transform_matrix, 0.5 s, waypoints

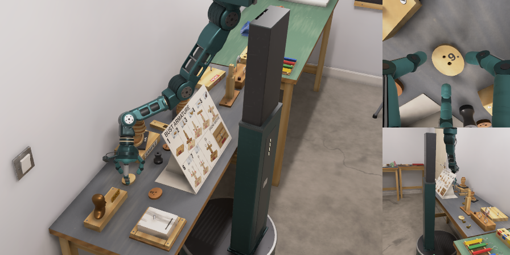R 271 457 36, 0 0 -100, 47 -88 1, 67, tips 0 -43 153, 36 21 152, -36 21 152. Base. Camera -726 1691 1409, 40 -71 -58, -87 -49 0
matrix: 0.883 0.470 0.003 0.271 0.470 -0.883 -0.005 0.457 0.000 0.005 -1.000 0.036; gripper: 0.067; thumb: 0.000 -0.043 0.153; index: 0.036 0.021 0.152; middle: -0.036 0.021 0.152
base: 0.000 0.000 0.000

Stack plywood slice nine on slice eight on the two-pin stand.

matrix: 0.883 0.469 0.004 0.272 0.469 -0.883 -0.002 0.457 0.003 0.004 -1.000 0.014; gripper: 0.061; thumb: 0.000 -0.038 0.153; index: 0.033 0.019 0.152; middle: -0.034 0.020 0.153
base: 0.000 0.000 -0.001
